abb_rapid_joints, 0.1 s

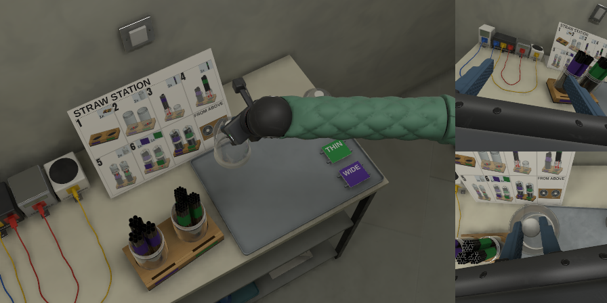R joints 122 37 -108 94 -92 66 50, 916 -150 327, 57 7 -82, 14 -99 1, 26. L joints 36 97 -36 139 10 -33 -88, 656 419 244, 97 -19 -12, -18 -98 8, 110. Torso joints 464. Base. Camera 379 234 1407, 39 -27 -88, -59 -81 -2
T_ROB_R: MoveAbsJ [122.0,37.4,-108.4,93.9,-91.7,66.5,49.8], vmax, fine, tool0;
T_ROB_R: g_MoveTo 25.5;
T_ROB_L: MoveAbsJ [35.8,97.3,-35.8,139.2,9.7,-33.5,-87.6], vmax, fine, tool0;
T_ROB_L: g_MoveTo 110.0;
Set_torso [463.8];
Set_base [0.0,0.0,0.0];

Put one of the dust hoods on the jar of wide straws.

T_ROB_R: MoveAbsJ [122.8,33.8,-106.2,92.6,-88.6,66.7,47.5], vmax, fine, tool0;
T_ROB_R: g_MoveTo 14.8;
T_ROB_L: MoveAbsJ [35.8,97.3,-35.9,139.2,9.6,-33.5,-87.6], vmax, fine, tool0;
Set_base [-0.1,0.3,0.0];
